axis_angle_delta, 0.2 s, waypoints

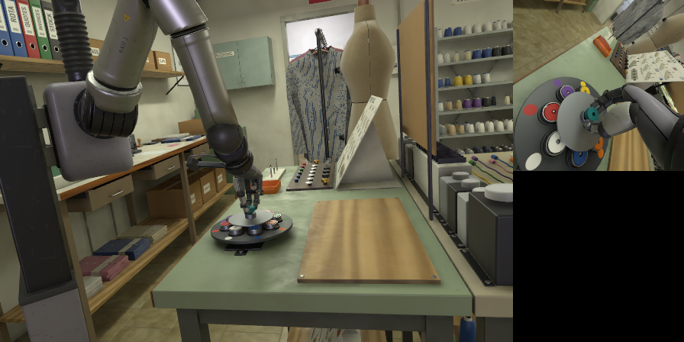R 310 -263 61, 1 0 -100, 80 60 0, 21, tips 13 22 104, 20 56 105, 5 56 105, -8 35 48. Base. Camera -77 -975 304, 50 85 -20, 85 -52 -11

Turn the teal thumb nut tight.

position: 0.1 0.1 0.0; rotation: 0.01 0.01 1.00 25.5; gripper: 2.5; thumb: 0.0 -0.2 0.0; index: 0.0 0.2 0.0; middle: 0.0 0.2 0.0; ring: 0.0 0.1 0.0
base: 0.0 0.0 0.0
